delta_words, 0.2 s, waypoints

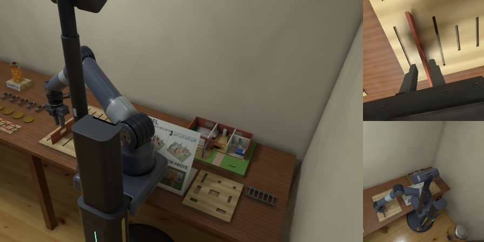R -561 973 1285, 0 100 0, 91 0 -41, 26. Base. Camera 1062, 5 57 82, 100 -8 0

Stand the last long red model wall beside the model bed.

R down 10 away 5 B501501500
